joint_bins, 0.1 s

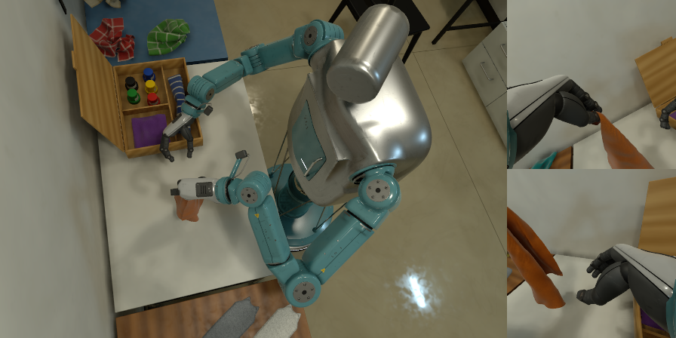R joints 32 29 -30 107 49 -55 51, 523 -69 189, -2 74 -67, 100 3 0, 41, tips 15 19 125, 21 75 125, 4 75 126. L joints 65 35 -45 124 33 -85 67, 533 96 362, 32 -34 -88, -94 0 -34, 0, tips 14 -38 125, 23 -47 125, 5 -49 126. Torso joints 322. Base. Camera 531 404 1275, -20 -33 -92, -96 23 12

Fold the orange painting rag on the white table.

130 125 127 118 139 135 119 108 128 128 128 128 128 128 128 128 128 128 128 128 128 128 128 128 0 128 128 128 128 128 128 128 128 128 128 128 128 128
